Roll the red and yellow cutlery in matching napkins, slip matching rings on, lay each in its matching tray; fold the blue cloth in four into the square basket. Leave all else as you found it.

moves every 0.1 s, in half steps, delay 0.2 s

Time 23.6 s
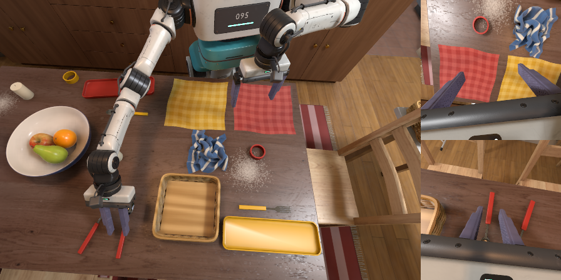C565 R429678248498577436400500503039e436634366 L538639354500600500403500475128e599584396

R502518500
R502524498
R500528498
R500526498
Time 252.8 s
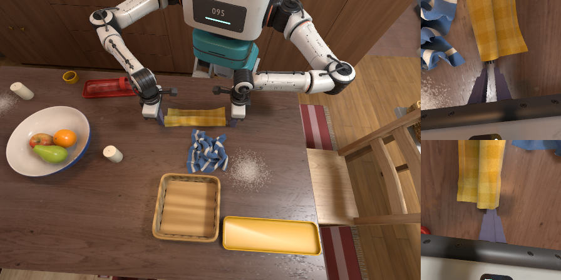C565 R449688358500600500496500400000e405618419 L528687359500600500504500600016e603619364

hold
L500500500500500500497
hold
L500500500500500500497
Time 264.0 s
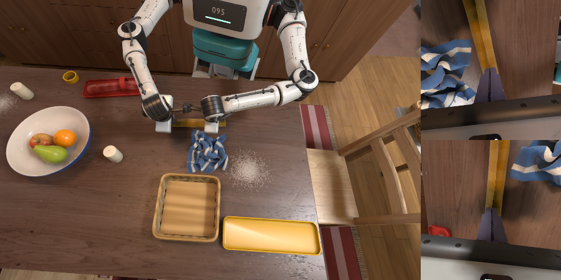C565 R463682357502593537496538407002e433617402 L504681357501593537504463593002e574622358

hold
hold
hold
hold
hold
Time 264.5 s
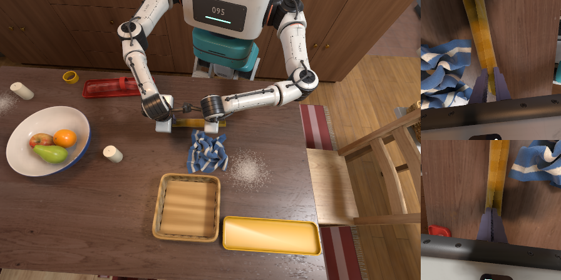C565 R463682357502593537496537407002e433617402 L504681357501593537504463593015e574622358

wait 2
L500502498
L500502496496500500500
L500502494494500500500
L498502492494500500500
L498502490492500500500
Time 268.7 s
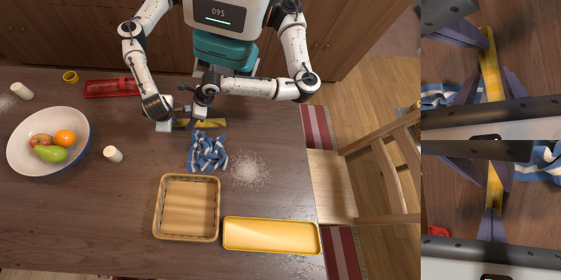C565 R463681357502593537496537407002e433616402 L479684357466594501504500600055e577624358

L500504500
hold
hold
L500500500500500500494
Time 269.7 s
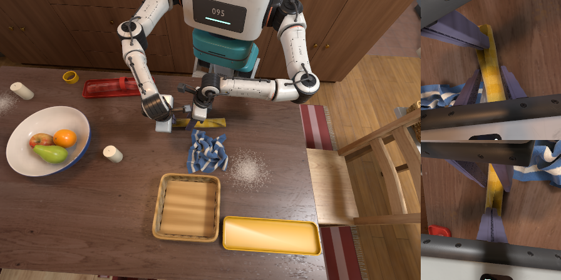C565 R463682357502593537496537407002e433616402 L479686357466594501504500600049e577626358

hold
L500500500500500500495
hold
hold
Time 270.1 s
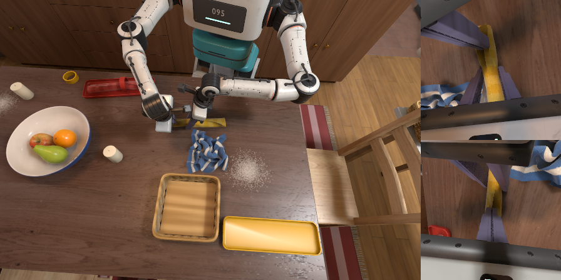C565 R463682357502593537496537407002e433616402 L479686358466594501504500600037e577626358

hold
L500500500500500500494
hold
hold
hold
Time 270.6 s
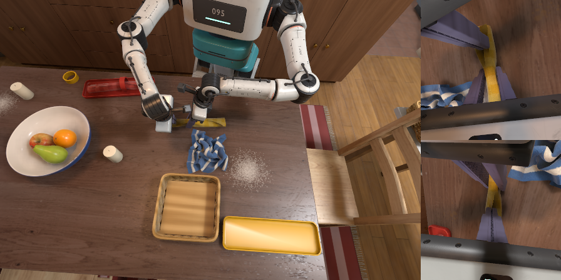C565 R463681357502593537496537407002e433616402 L479686358466594501504500600026e577626358

L500500500500500500494
hold
hold
hold
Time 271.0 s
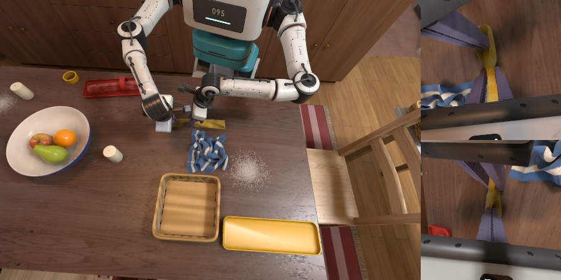C565 R463681357502593537496537407002e433616402 L479686358466594501504500600020e577626358

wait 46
L500500500500500500494
hold
hold
hold
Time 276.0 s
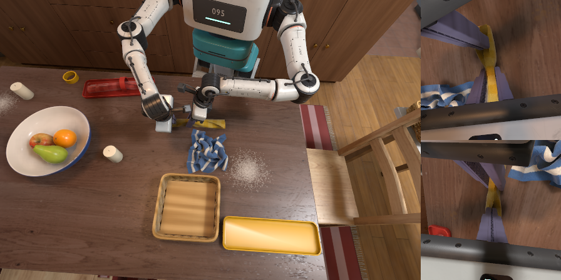C565 R463682357502593537496537407002e433616402 L479686358466594501504500600020e577626358

hold
hold
L500500500500500500494
hold
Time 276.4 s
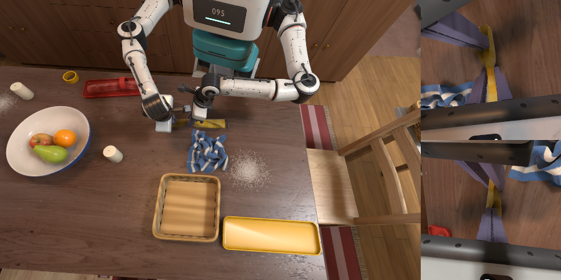C565 R463681357502593537496537407002e433616402 L479686358466594501504500600018e577625358

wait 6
R500500500500500500513
hold
hold
hold
hold
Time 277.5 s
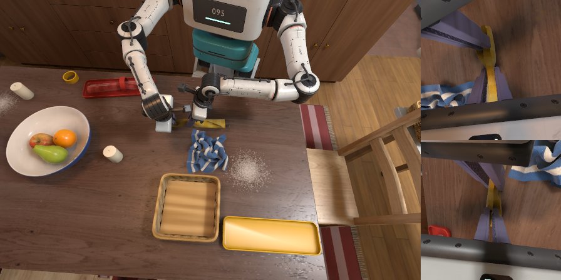C565 R463682357502593537496537407015e433616402 L479686358466594501504500600018e577625358

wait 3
R500500498
R500500498498500500500
R500502496496500500500
R500502494496500500500
R500502492494500500500
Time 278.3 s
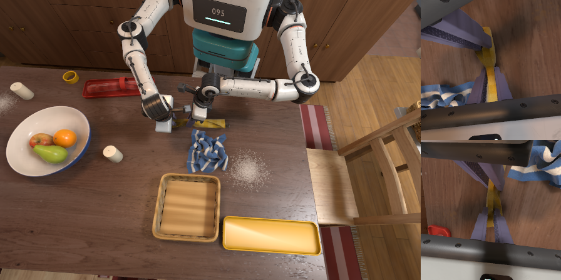C565 R463682357502593537496537407015e433616402 L479686358466594501504500600018e577625358

R500502490492500500500
R498500490490500502500
R498500488486500501500
R501498486482500499500
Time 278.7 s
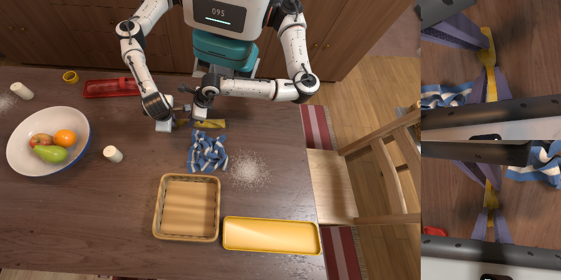C565 R463682355502595533496533406015e432616402 L479686358466594501504500600018e577625358

R499498484480500499500
R499494486478500501500
R498486488478500501500
R498476492482500501500
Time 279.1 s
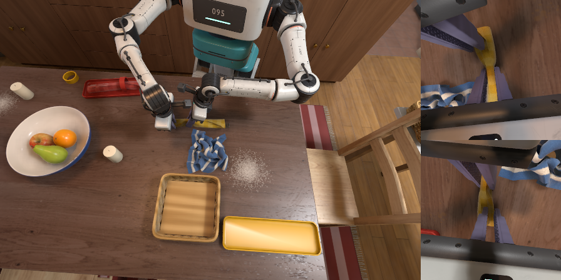C565 R463682352501598520496520402015e426615405 L479686358466594501504500600018e577625358

R496470496486500499500
R496468500488500500500
R496472500490500500500
R498480500494500500500
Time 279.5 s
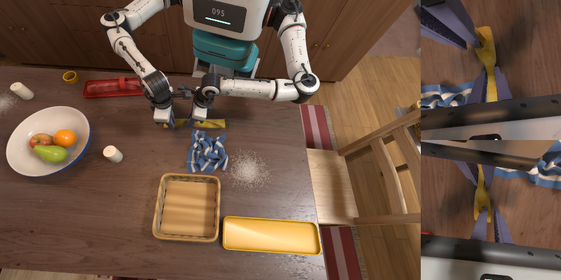C565 R462677350500600505496505400015e419612408 L479686358466594501504500600018e577626358

R500488500
R500494500
R500498500500500500500
hold
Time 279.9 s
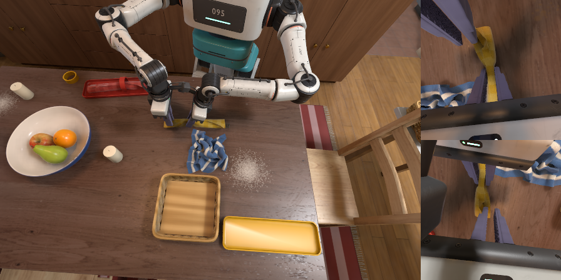C565 R462672350500600500496500400015e416610410 L479686358466594501504500600018e577625358

hold
R492496506
R484490511e486488509
R467478523
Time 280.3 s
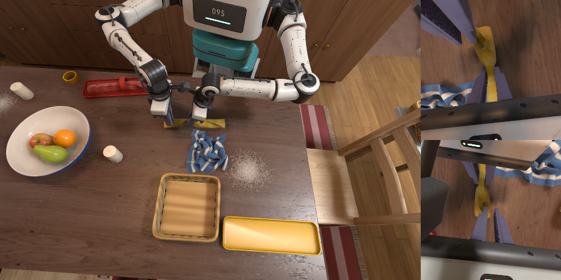C565 R461672351500600500496500400015e416610410 L479686358466594501504500600018e577625358

R451468534
R438462542500500500500
R434456545
R432456547
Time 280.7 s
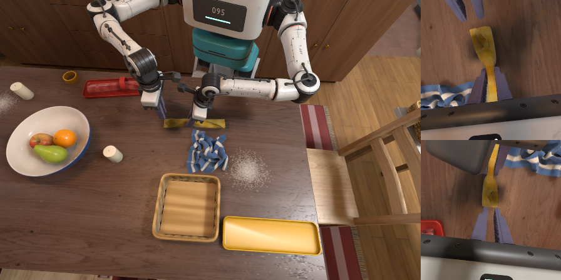C565 R453666357500600500496500400015e409607415 L479686358466594501504500600018e577625359

R430460547502502500505e454480558
R426468547502506500500
R424478545502512500513
R418488541502516500500
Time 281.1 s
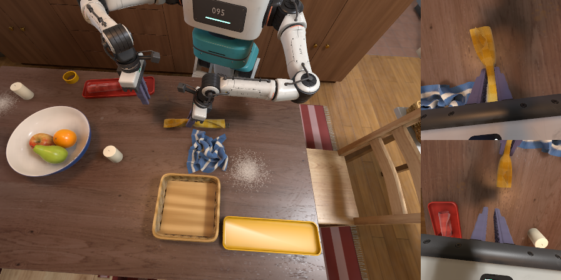C565 R437657367500600499495499400015e398604428 L479686358466594501504500600018e577625358

R416494539500520500508
R414498541500522502500
R414500541502524502508
R414502539502524500500e480500555
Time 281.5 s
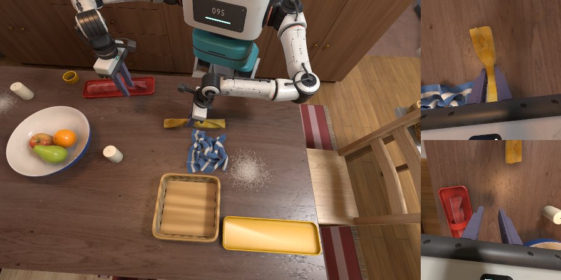C565 R419654376501600499481499402036e389604442 L479686358466594501504500600018e577625358

R414502539502524500508
R414500539500522500500
R414500539500522500508
R414500541500524502500
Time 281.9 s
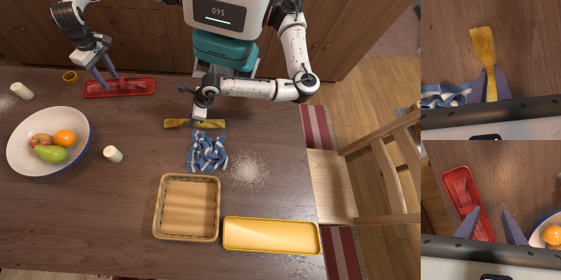C565 R400655385501600500464500407052e384605455 L479686358466594501504500600018e577625358

R414500539500524502508
R414500539500522500500
R414500539502522500508
R414500539502524502500
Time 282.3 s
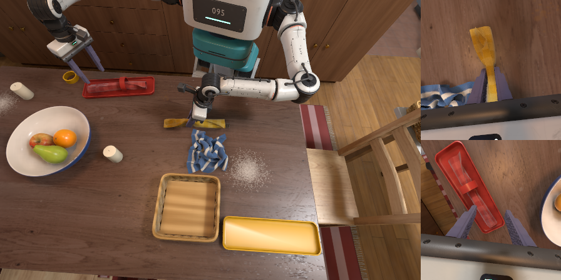C565 R381655394501600499447500415068e382608466 L479686358466594501504500600018e577625358

R414500539500524502507
R416504539500522502500e499496520
R418508539500518502500
R423518533500512502500
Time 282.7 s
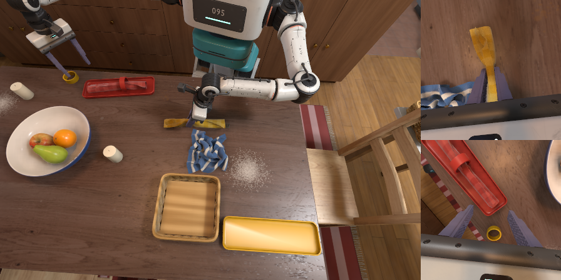C565 R361655403501600500433500426083e381609472 L479686358466594501504500600018e577625358

R427530533500508502500
R433538531
R437542529500502502503
R441542526
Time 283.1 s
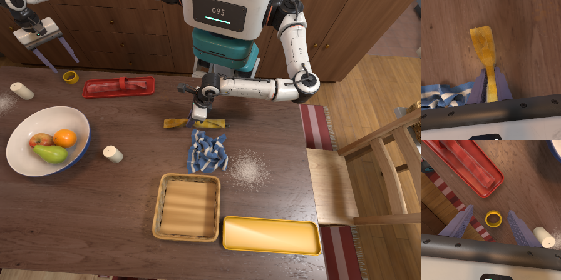C565 R344660411500600500427500432083e381609474 L479686358466594501504500600018e577625358

R449536522
R465524515
R480514509
R490506504
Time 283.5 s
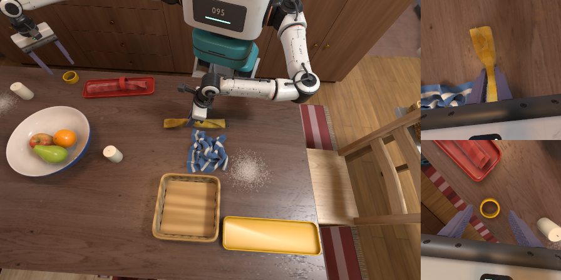C565 R332668416500600500426500432086e381611473 L479686358466594501504500600018e577625358

hold
hold
hold
hold
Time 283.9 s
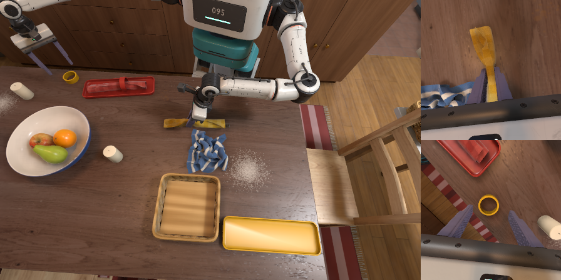C565 R330670417500600500427500432086e381612472 L479686358466594501504500600018e577625358

hold
R500506500500500500497
R500514502500500500496
R502528504
R502538506
R502540504
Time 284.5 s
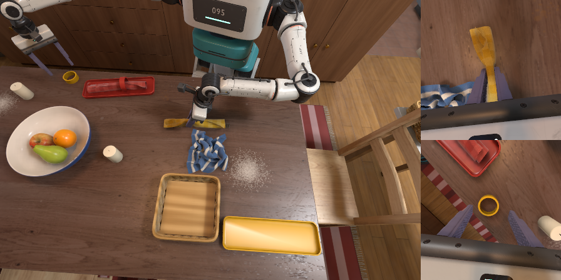C565 R330671417500600500427500432086e381612472 L479686358466594501504500600018e577625358

R502540502500500498497
R500536502
R500532500
R500526500
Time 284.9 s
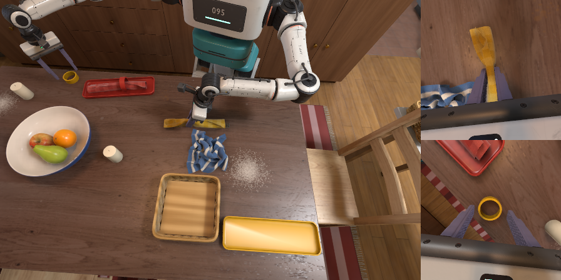C565 R331680418500600500426500432079e381614474 L479686358466594501504500600018e577625358

R500522500
R500516500
R500510500
hold
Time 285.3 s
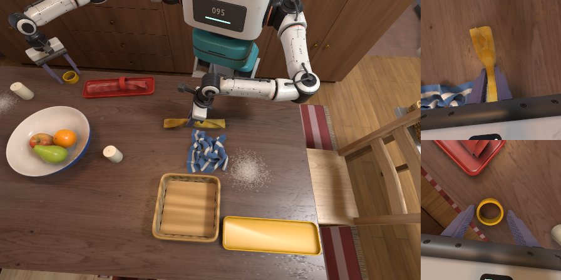C565 R331686418501600500426500432079e381616474 L479686358466594501504500600018e577625358

hold
hold
R500500500500500500494
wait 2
R500500500500500500494
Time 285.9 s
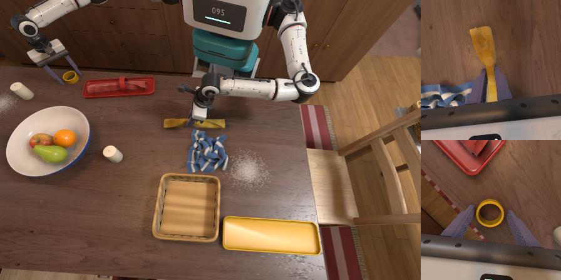C565 R331687418500600500426500432079e381616474 L479686358466594501504500600018e577625358

hold
R500500500500500500494
hold
R500500500500500500494
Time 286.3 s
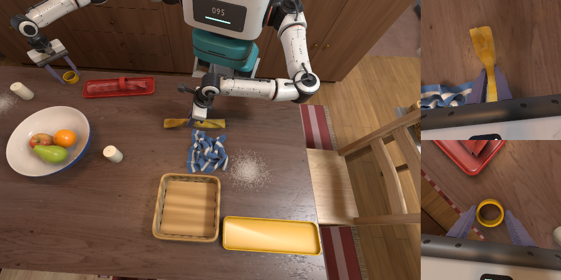C565 R331687418500600500426500432068e381617474 L479686358466594501504500600018e577625358

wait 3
R500500500500500500494
hold
hold
R500496500 L500498500
R500488500 L500492500
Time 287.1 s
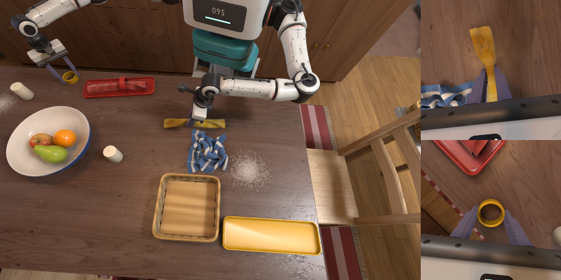C565 R331687418500600500426500432059e381617474 L479686358466594501504500600018e577625358

R500478500e498488504 L500484500
R500468500e500486502 L500478500
R500462500e502490502 L500474500
R500460500e502490500 L500470500
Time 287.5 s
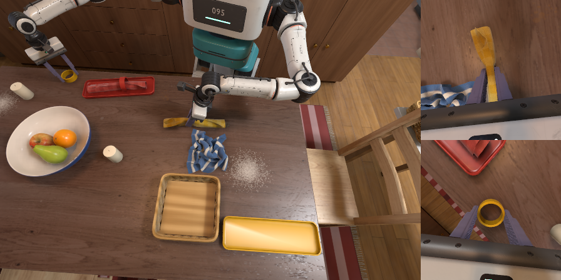C565 R331684418500600500426500432059e381615474 L479684358466594501504500600018e577624358

R500458500e502490498 L500470500
R500456500e502490498 L500470500
R500458500e502488496 L500470500
R500458500 L500470500
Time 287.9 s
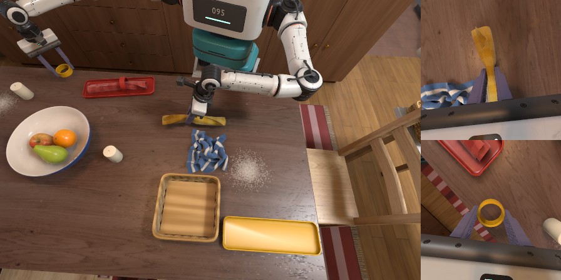C565 R331674418500600500426500432059e381613474 L479678358466594501504500600018e577621358

R500462500 L500474500
R500466500 L500476500
R500476500 L500482500
R500486500 L500490500
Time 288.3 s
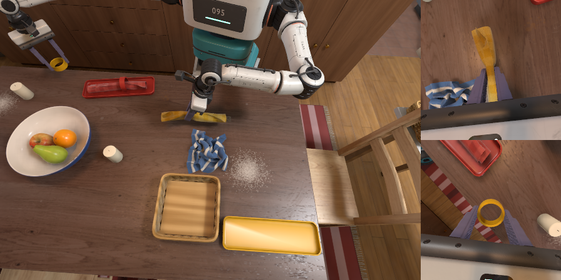C565 R331665418500600500426500432059e381610473 L479671357466594501504500600018e576618358

R500494500
hold
hold
hold
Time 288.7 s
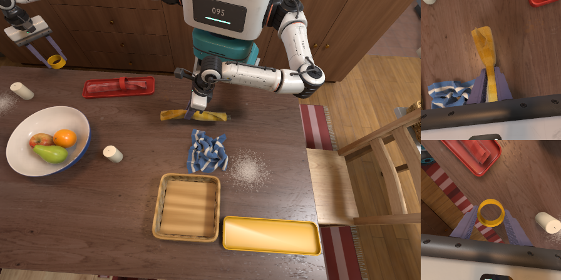C565 R331663418500600500426500432059e381609472 L479669357466594501504500600018e576617358

hold
R506498498 L502498500500498500500
R512494494498498498500 L504498500500494498500
R524490491496498494500 L506494500500486498500
R534486489494498492500 L508492500500480498500
R543484488494496492500 L512492498502474498500
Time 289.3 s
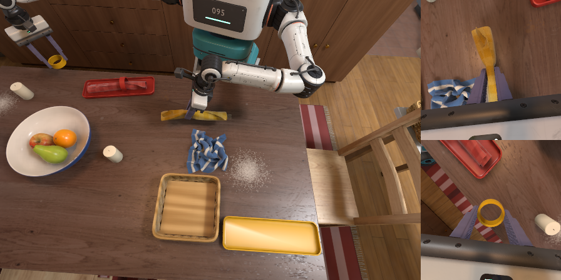C565 R333662417502600499427500432059e381609473 L479669357466594500500500600018e576617358

R545482486494496490500 L514492499502472496500
R547482486492496488500 L512490498502474496500
R547482486492496490500 L512490498500474496500
R547482486492496490500 L514490499500472496500
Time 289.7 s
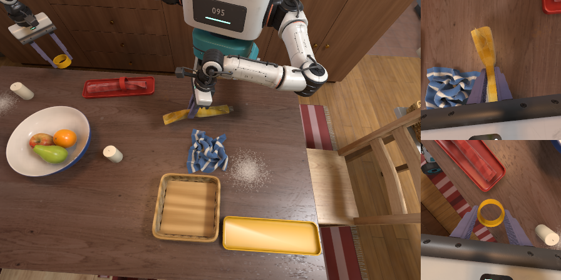C565 R342658414508600495429502430059e381609475 L482667357469595495480499598018e577615358

R547480484494496488500 L514490499502472496500
R547480486494496488500 L512492500502472496500
R547480484492496490500 L512492500500472496500
R547482486492496490500 L514490501500474496500e500484500
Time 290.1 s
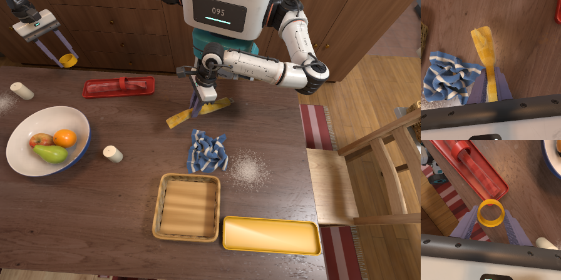C565 R353654411517598490431504427059e381610478 L485665357473596489460499592018e577613358

R547482486492496490500 L514490499502474496500e500484500
R547484484492496490500 L514492499502472496500e498488500
R547486484494496488500 L512494500502472496500e498488500
R545488486494496488500 L512494500502472498500
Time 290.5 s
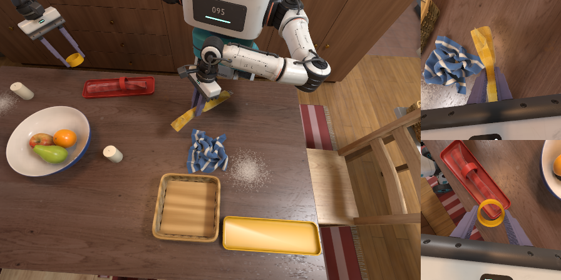C565 R363650408524596485434505425059e381609480 L488663357479597485441500581018e576610358

R545490486492496490500 L512494500502472498500
R547490486492496490500 L514494501504474498500
R547492486492496490500 L512494498504474498500
R547492484492496490500 L514496497504472498500
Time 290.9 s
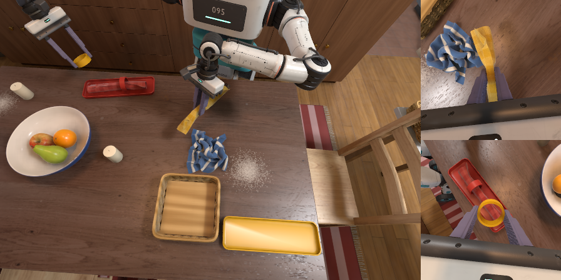C565 R373647404532593481437506423059e381610481 L491662357484597482425500566018e575608358

R547490484492494490500 L512496500502472498500
R547490484494496490500 L514494501502472498500
R547492486494496488500 L514494499502472498500
R547490486492496488500 L512494498504472498500
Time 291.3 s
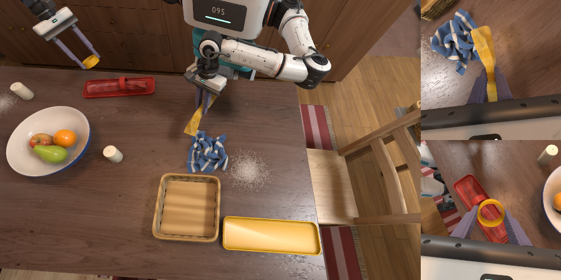C565 R384645401540589477440507420059e381610483 L494661357489598482413499549018e575607358

R545490486492496490500 L512496500504474498500
R545490486492496490500 L514496501502474498500
R547492486492496490500 L514496499502472498500
R547494486492496490500 L512498500504472498500
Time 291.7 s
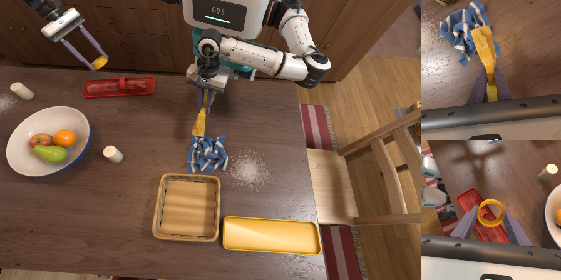C565 R394643398548584474443507418059e381611483 L497660357494598482404499529018e574606358

R545494484494496490500 L512498500504472498500e500490502
R547494484494496490500e502498498 L514500501504472500500
R547494484492496490500 L514498499504474502500
R547494486492496490500 L514500499504474500500
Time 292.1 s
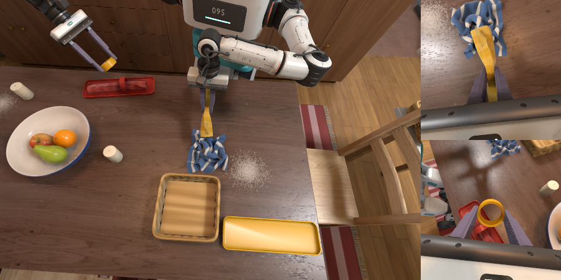C565 R405642394555579472446508416059e381612483 L499660357499599484400500508018e574604358

R545496486492496490500 L512502498504472500500
R545494484492496490500 L512500498504472500500
R547494486492496490500 L514498501502472500500
R547494486494496488500 L514500501502472500500
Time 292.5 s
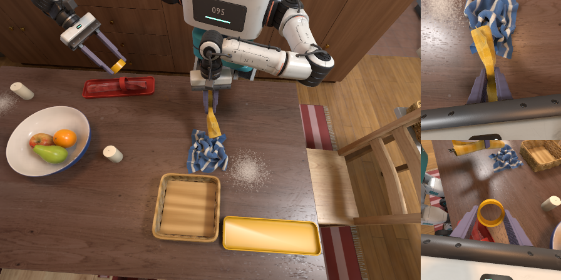C565 R415641391561573469449507414059e382612484 L502660356501599487401499486018e576604358

R545494486494496488500 L512500500504474500500
R547496486492496490500 L512500498504474500500
R547496486492496490500 L514498499504472500500
R545496486492496490500 L514498501504472502500
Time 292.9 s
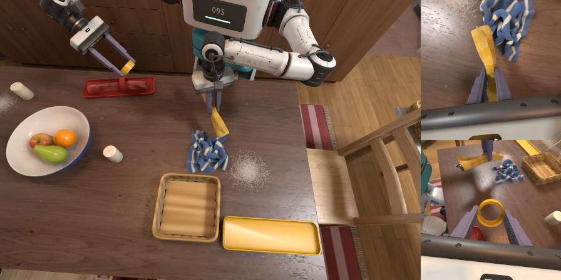C565 R425639387568566468453507412059e381612482 L505660356503599490406500466018e577604358

R545496486492496490500 L512500500504472502500
R547496486492496490500 L512500500502472502500
R547498486494496490500e498498488 L512500498502472502500e508500502
R547500486494496490500 L514500499502474502500e516498503
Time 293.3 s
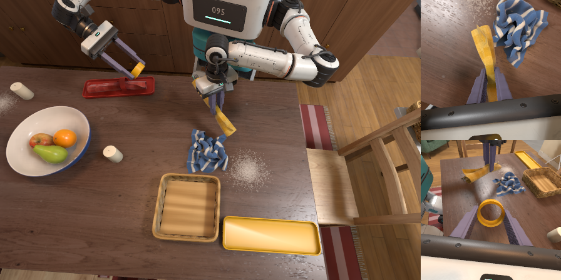C565 R436639384574558467456505410059e381614481 L508660356504600493416500446018e579605358

R545498484492496490500 L514498499502474502500
R547500486492496490500 L512498500502472502500
R545500486492496490500 L512500500504472502500
R545498486492496490500 L514500499504472502500
